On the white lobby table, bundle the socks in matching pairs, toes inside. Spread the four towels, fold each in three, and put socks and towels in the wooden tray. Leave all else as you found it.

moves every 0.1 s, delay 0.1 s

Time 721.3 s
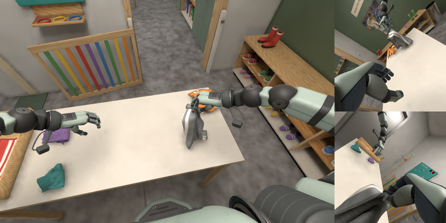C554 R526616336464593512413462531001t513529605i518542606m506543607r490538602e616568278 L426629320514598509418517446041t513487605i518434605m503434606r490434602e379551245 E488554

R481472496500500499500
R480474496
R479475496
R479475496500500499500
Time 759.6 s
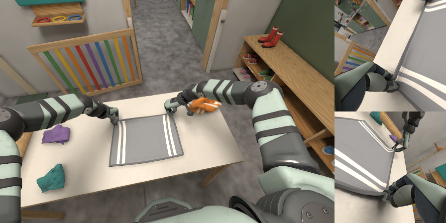C554 R505668366496600501401496517000t513530605i518542606m502539605r490538602e566580317 L432668352497598479484479404000t515468606i519455606m505458606r490462602e409571287 E488554

hold
Rt503531485i497482491m502494496r500501500 Lt502466484i497519491m499510494r500499500
R501499499t501516493i499497498m501503499r499509501 Lt500483493i498507497m498500498r499490501
Rt499495499i500514501m500518502r498523502 L499499500t498507499i499489500m499485500r499480502
Rt499483499i500520500m500522501r500525500 Lt499517499i499482499m500478501r499476501
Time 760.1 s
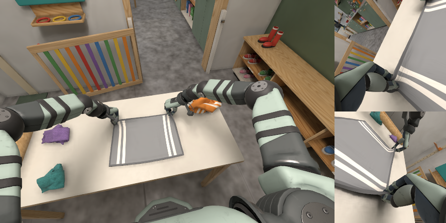C554 R505668366496600501401496517000t513531605i518544606m502542605r489543603e566580317 L432668352497598479484479404000t514467606i518454607m502457605r489457603e409571287 E488554

Rt499479500i499519499m501519500r500516499 Lt499522499i500482499m501482500r501484499
Rt500485500i499514499m501512499r502507498 Lt499517499i500486499m501488499r501493498
Rt500494500i499506499r501504499 Lt500508499i500494499r501495499
Rt500499500i500502500 Lt500502500m500497500
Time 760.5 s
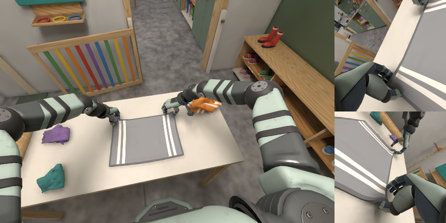C554 R505668366497600501401496517039t513513604i517565605m503564605r490564602e567580317 L432668352497598479484479404040t513487605i518434605m504436605r490437602e409571287 E488554

Lr500497500
hold
Lt500499500
hold
R501499499 L499499499
hold
L499499500
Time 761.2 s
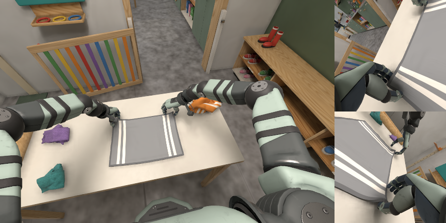C554 R505668366497600501401496517040t512513604i517565605m503565605r490566602e567580317 L432668352497598479484479404040t513487605i518434605m503434606r490434602e409571287 E488554

R501499499 L499499500
R502499500 L499499499
R502499500 L498499499
R502499500
